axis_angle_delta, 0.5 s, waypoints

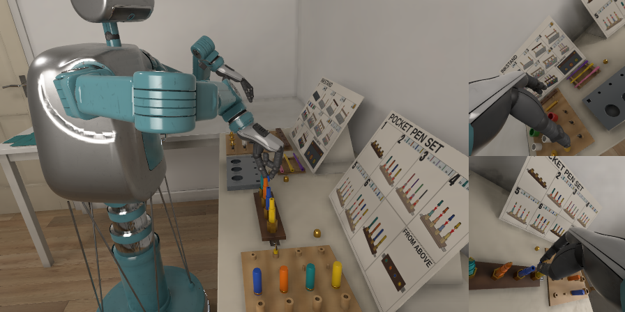R 473 -228 138, 0 0 -100, 87 -50 0, 0, tips 16 37 124, 17 53 125, 6 45 63. L 409 238 225, 0 0 -100, -100 0 0, 96, tips 15 12 123, 21 -106 124, 4 -106 125. Base. Camera 388 -909 492, 0 92 -40, 100 -3 -7

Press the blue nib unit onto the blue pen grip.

right position: -0.1 0.1 -1.2; rotation: 0.67 0.72 -0.18 0.1; thumb: 0.1 1.0 -0.3; index: 0.1 -0.9 -0.4; middle: 0.0 0.0 0.0
left position: 0.0 0.0 0.0
base: 0.0 0.0 0.0
